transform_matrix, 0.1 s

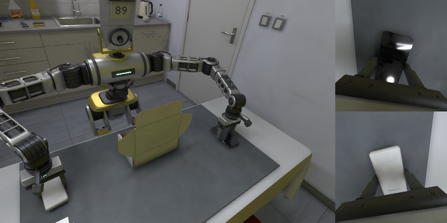R 397 -401 780, -1 0 -100, 9 -100 0, 68. L 507 376 781, 0 0 -100, -9 -100 0, 73. Base. Camera 890 -298 1412, -64 48 -59, 55 83 8
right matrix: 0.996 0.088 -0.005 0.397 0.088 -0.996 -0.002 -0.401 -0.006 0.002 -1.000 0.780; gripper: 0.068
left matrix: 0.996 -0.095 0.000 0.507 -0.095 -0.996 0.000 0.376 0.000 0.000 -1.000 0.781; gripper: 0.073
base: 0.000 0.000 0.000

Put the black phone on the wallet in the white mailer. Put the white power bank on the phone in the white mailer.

right matrix: 0.996 0.088 -0.003 0.397 0.088 -0.996 -0.003 -0.401 -0.004 0.002 -1.000 0.806; gripper: 0.057
left matrix: 0.996 -0.094 0.001 0.507 -0.094 -0.996 0.000 0.376 0.001 0.000 -1.000 0.808; gripper: 0.062
